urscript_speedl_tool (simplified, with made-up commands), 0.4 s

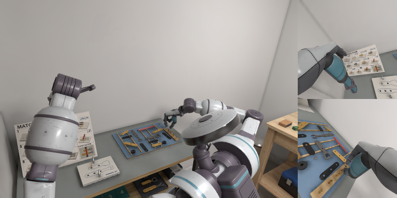R 184 809 1348, -8 99 6, -80 -10 59, 5, tips 22 40 153, 24 76 155, 9 55 93. L -366 434 793, -11 97 23, 71 24 -67, 119, tips 22 14 152, 30 -130 154, 6 -130 154. Base. Camera 884, 1 40 92, 100 -3 0

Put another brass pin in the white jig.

right: speedl(in_tool([-0.001, -0.002, 0.024, 0.00, 0.00, 0.00]), a=5)
right: rq_move(245)
right: set_thumb([0.000, 0.000, 0.000])
right: set_index([0.000, 0.000, 0.000])
right: set_middle([0.000, 0.000, 0.000])
left: speedl(in_tool([0.000, 0.000, 0.000, 0.00, 0.00, 0.00]), a=5)
left: rq_move(0)
left: set_thumb([0.000, 0.000, 0.000])
left: set_index([0.000, 0.000, 0.000])
left: set_middle([0.000, 0.000, 0.000])
set_base([0.000, 0.000, 0.000])
